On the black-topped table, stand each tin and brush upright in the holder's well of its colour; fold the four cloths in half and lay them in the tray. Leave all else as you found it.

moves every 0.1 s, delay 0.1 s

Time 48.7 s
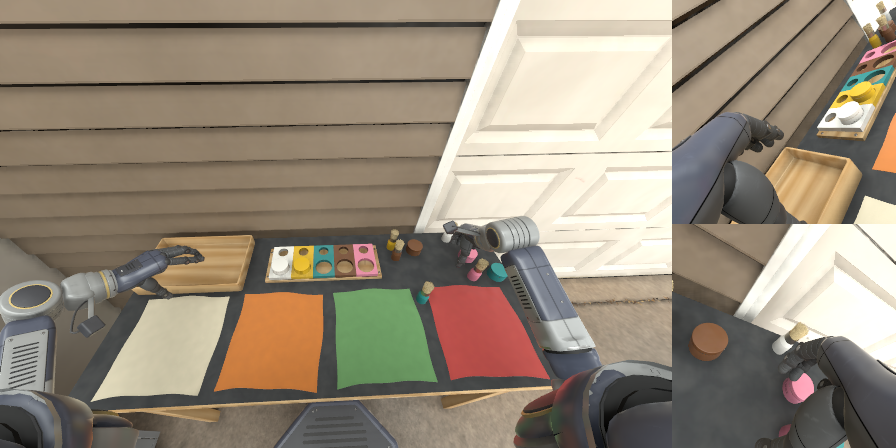C545 R598637352499600500529500596070t515504624i524589626m506589625r490540566l478539560e607614256 L403630326525591534445542428096t515512623i521394624m504394625r487393622l472396602e403617225

R550499498500506499500e509493495
R551499498500506500500e509492497
R550500498501507500500e508491498
R548504498501507500500e507492499
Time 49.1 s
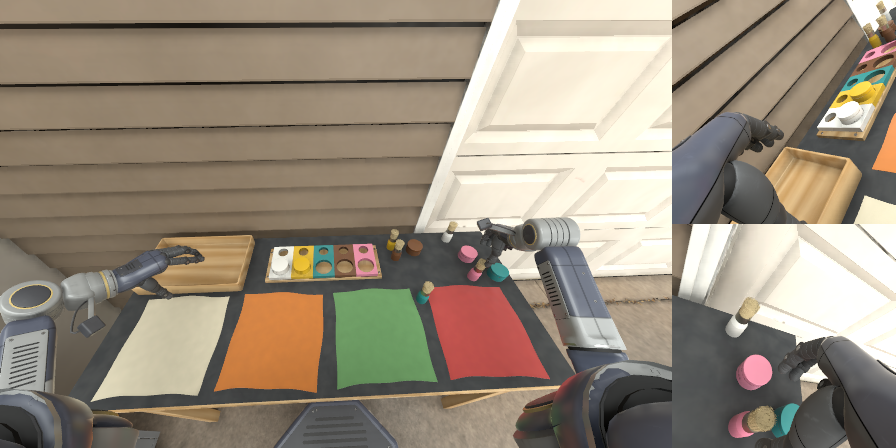C545 R620636352500600499538501593070t515504624i524589626m506589625r490540566l478539560e611611253 L403630326525591534445542428096t515512623i521394624m504394625r487393622l472396602e403617225

R543512498500506500500e504495501
R527527498500504499500e497504499
R512538499e491511497
R503539499e489512498
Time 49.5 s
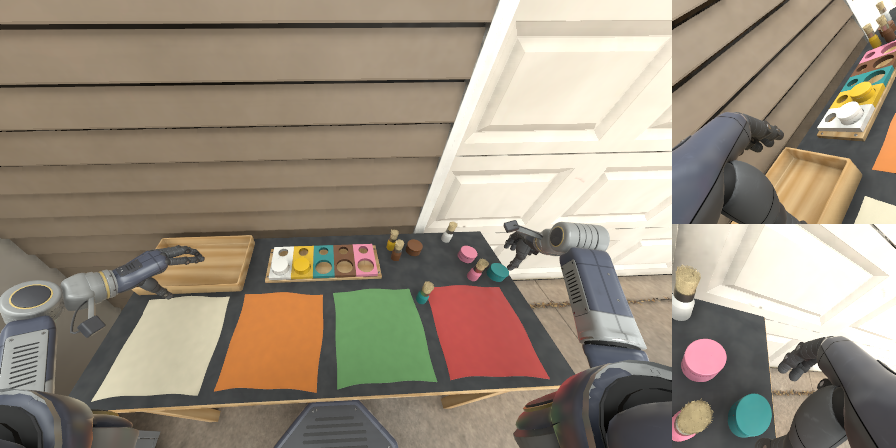C545 R637643351499600500546501589070t515504624i524589626m506589625r490540566l478539560e612609253 L403630326525591534445542428096t515512623i521394624m504394625r487393622l472396602e403617225

R499533499e491510499
R499524499
R500516499
R499507499
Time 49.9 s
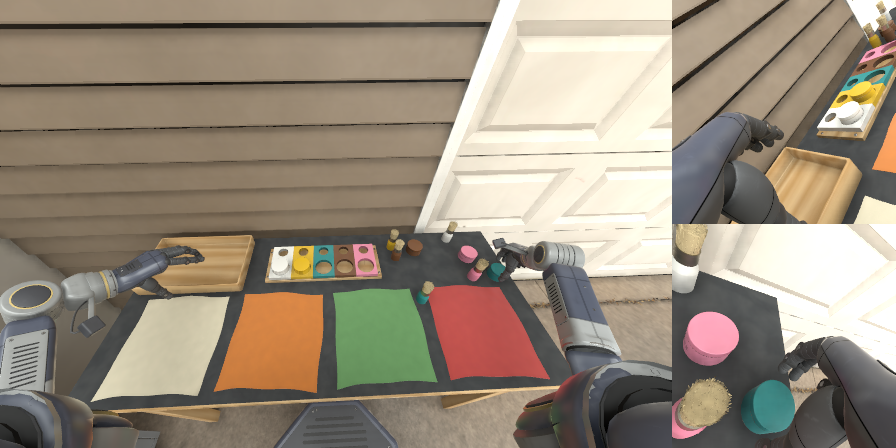C545 R639657351500600500546500589070t515504624i524589626m506589625r490540566l478539560e608613252 L403630326525591534445542428096t515512623i521394624m504394625r487393622l472396602e403617225

R499502499
hold
hold
Rt500505500i500496500m500495500
hold
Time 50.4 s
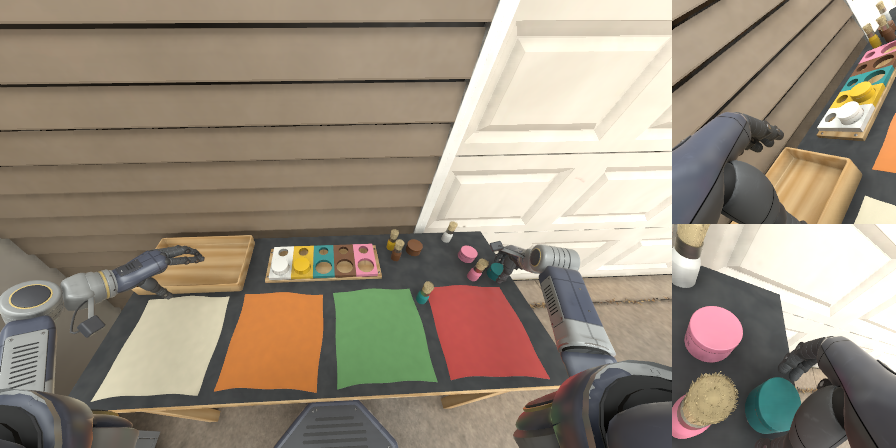C545 R638659351500600500546500589069t515505624i524589626m506588625r490540566l478539560e608614252 L403630326525591534445542428096t515512623i521394624m504394625r487393622l472396602e403617225

Rt500505500i500496500m500495500
Rt500505500i500496500m500495500
Rt500505500i500496500m500495500
Ri500496500m500495500
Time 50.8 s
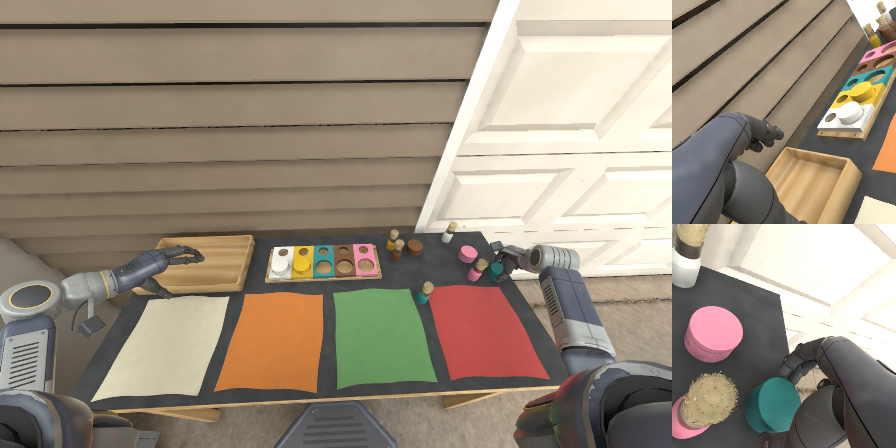C545 R638659351500600500546500589058t515511624i524584626m506582625r490540566l478539560e608614252 L403630326525591534445542428096t515512623i521394624m504394625r487393622l472396602e403617225

Rt500504500i500495500m500495500
Rt500504500i500495500m500495500
Rt500504500i500495500m500499500
Rt500499500i500495500
Rt500504500i500498500m500497499
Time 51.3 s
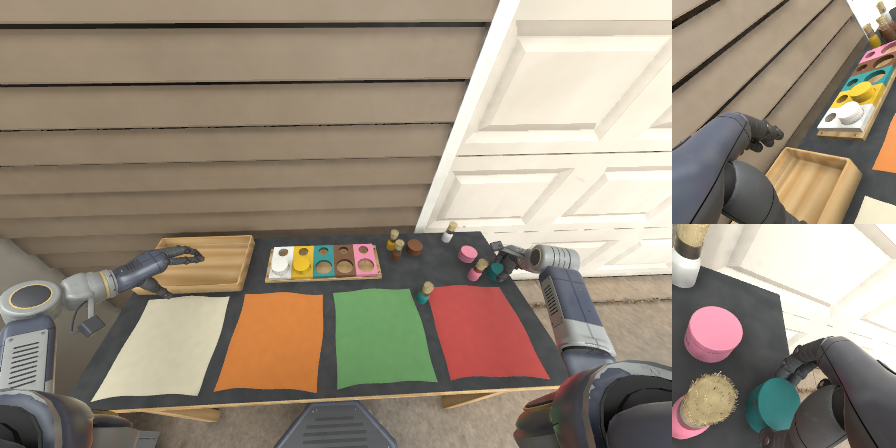C545 R638659351500600500546500589050t515514625i524578626m506578626r490540566l478539560e608614252 L403630326525591534445542428096t515512623i521394624m504394625r487393622l472396602e403617225

Rt500511499i499495499m500493498r500500497l501501498
Rt501519497i499493499m500491498
Ri499492499r500500497l501500497
Rt501519497i499491499m500491498r500500497l501500497
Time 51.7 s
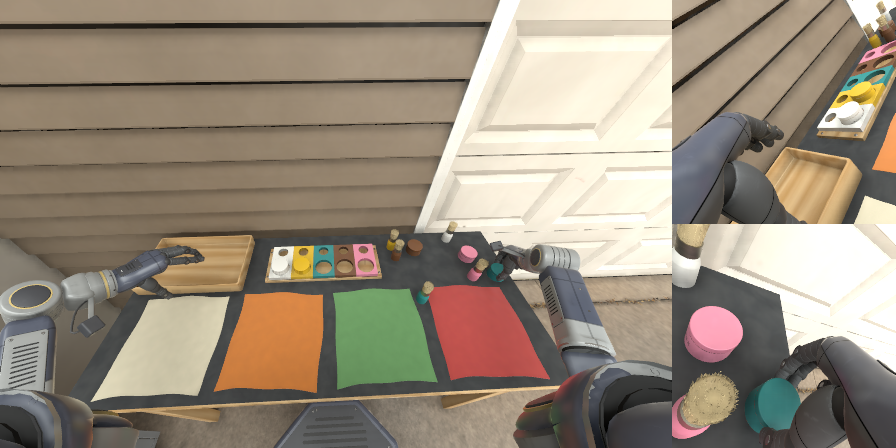C545 R638659351500600500546500589047t515515624i524577626m506577625r490540564l479540558e608614252 L403630326525591534445542428096t515512623i521394624m504394625r487393622l472396602e403617225

Rm500490498
Rr500500497l500500498
Rr500500497l500500498
hold
R500498499r500501497l500501498
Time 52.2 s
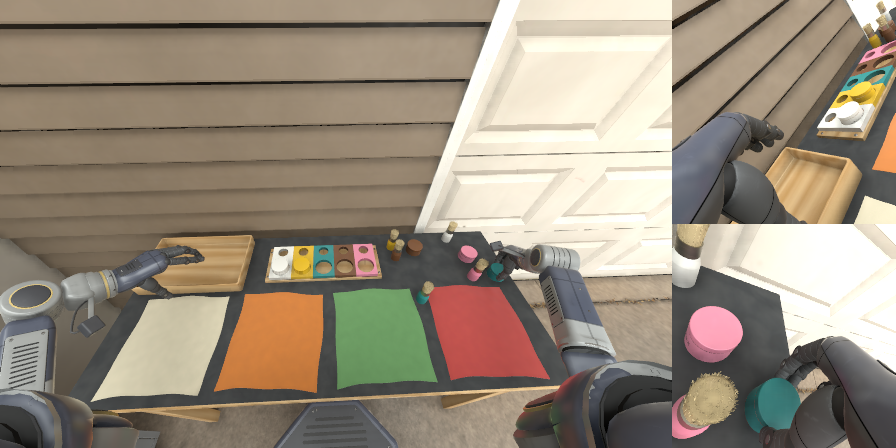C545 R638659351500600500546500589047t515515624i524577626m506577625r490540560l479539555e608614252 L403630326525591534445542428096t515512623i521394624m504394625r487393622l472396602e403617225

R500491499
R500481499
R500471499r500501499l500501498
R500463499
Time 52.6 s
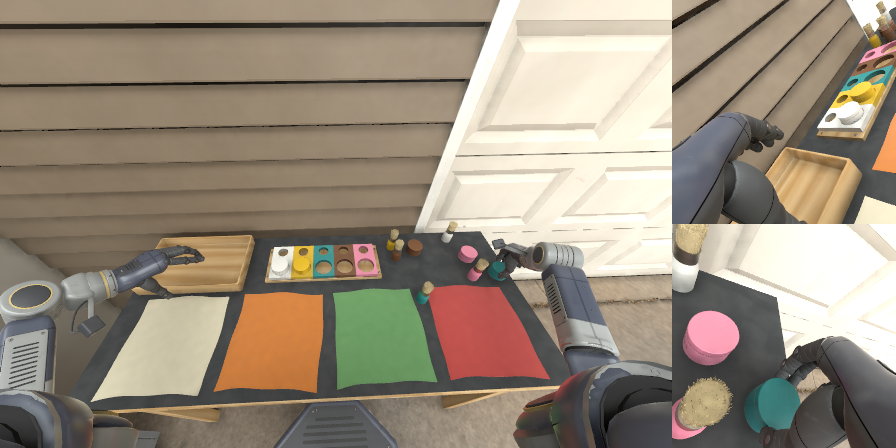C545 R638656351500600500546500589047t515515624i524577626m506577625r490541557l478540553e608613252 L403630326525591534445542428096t515512623i521394624m504394625r487393622l472396602e403617225

R500455500e514484504
R495454499r500501499e514482504
R482463497500498501500
R468475497500496500500
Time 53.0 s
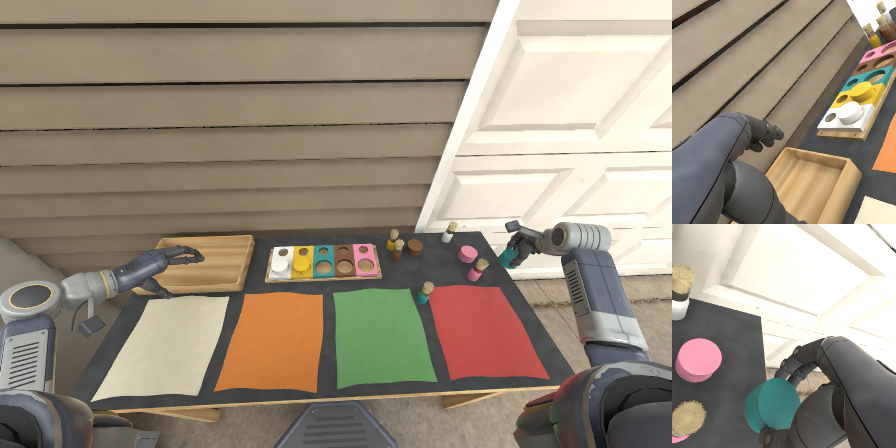C545 R638638351500600500546500589047t515515624i524577626m506577625r490542557l478541551e613607253 L403630326525591534445542428096t515512623i521394624m504394625r487393622l472396602e403617225

R457488498500494500500
R451496499500493500500e494508501
R449500499499492500500e494507502
R449501499499492500500e493507505
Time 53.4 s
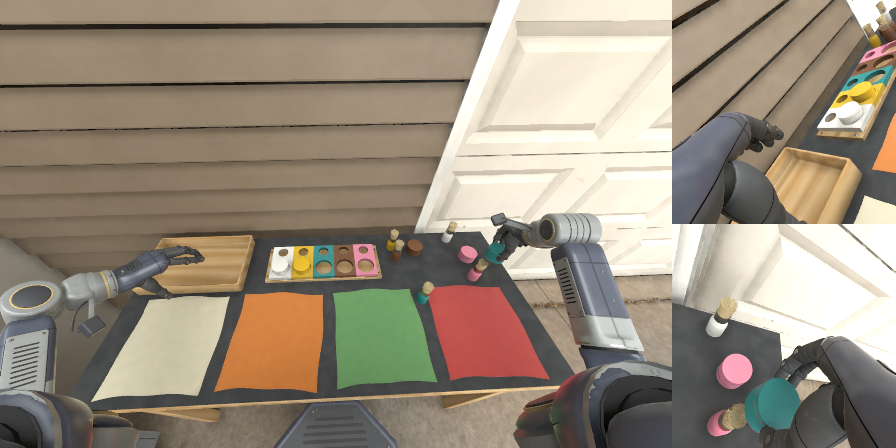C545 R621631351500600501539499592047t515515624i524577626m506577625r490542556l478541551e612609253 L403630326525591534445542428096t515512623i521394624m504394625r487393622l472396602e403617225

R450501500500493501500e492507506
R450501500500493501500e492506508
R449500500500492500500e492505510
R449500499500492500500e493505512
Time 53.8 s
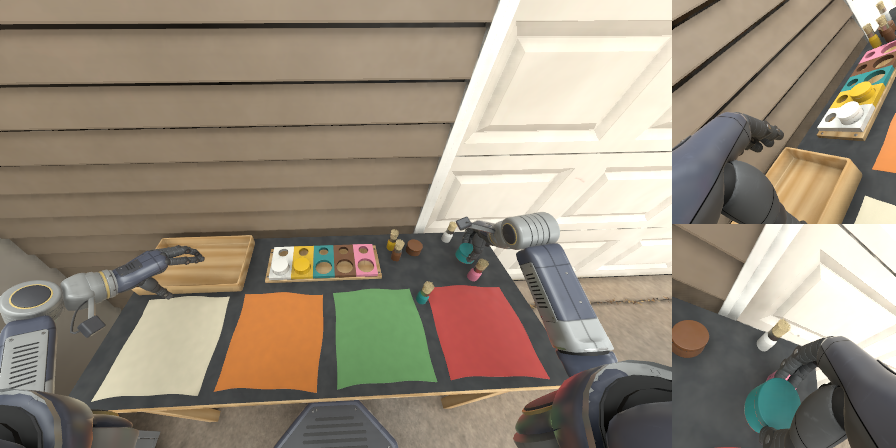C545 R598632350500600500528500596047t515515624i524577626m506577625r490542556l478541551e609612255 L403630326525591534445542428096t515512623i521394624m504394625r487393622l472396602e403617225

R450501499500492501500e493504514
R450501500500493501500e492503516
R450500500500493500500e491501519
R450501500500492500500e490500520
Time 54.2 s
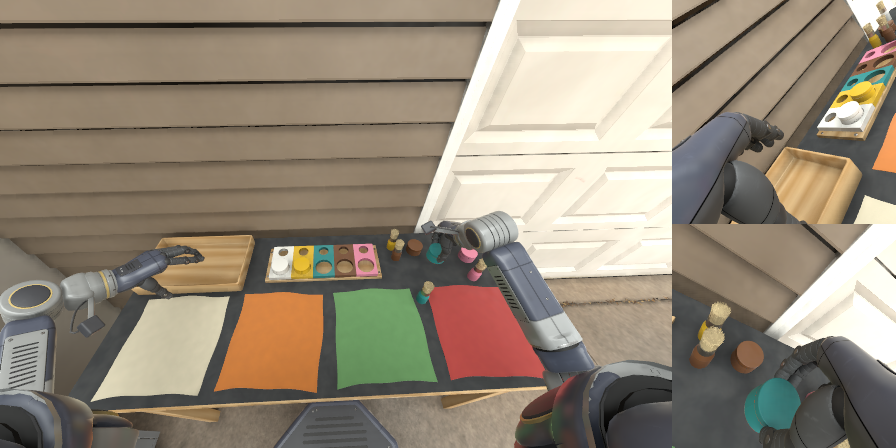C545 R576632350500600500517500599047t515515624i524577626m506577625r490542556l478541551e605614261 L403630326525591534445542428096t515512623i521394624m504394625r487393622l472396602e403617225

R450502500500492501500e489500521
R450503500500492501500e488500523
R450505501500493500500e485500524
R451506502500494500500e483499525
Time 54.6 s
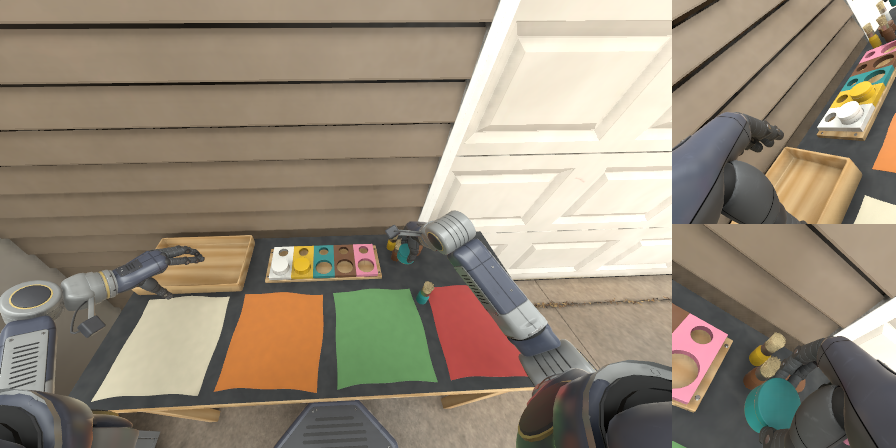C545 R554633351500600500505500600047t515515624i524577626m506577625r490542556l478541551e600614270 L403630326525591534445542428096t515512623i521394624m504394625r487393622l472396602e403617225

R451508503500495500500e481499525
R451509503501495500500e479498524
R451509503501495501500e478497523
R452509503500495501500e476497523
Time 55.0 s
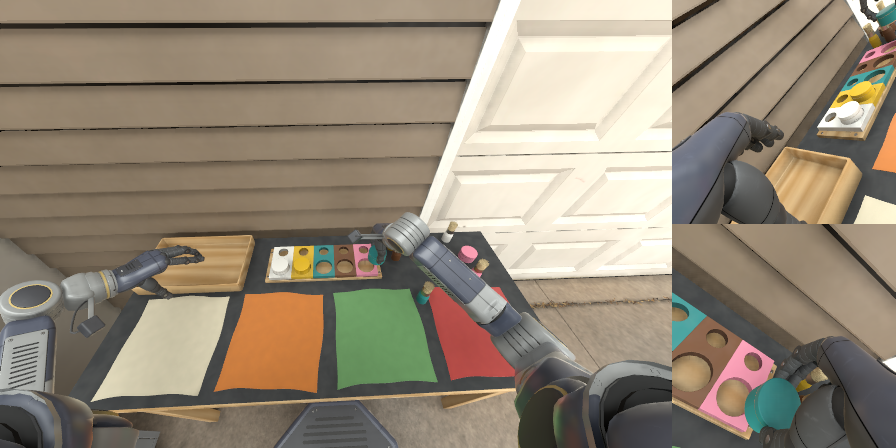C545 R532637352500600500496500600047t515515624i524577626m506577625r490542556l478541551e592614281 L403630326525591534445542428096t515512623i521394624m504394625r487393622l472396602e403617225

R452509503500494501500e474496523
R452509503501494500500e473495522
R453509502501495500500e471494521
R455509502500495501500e472494518
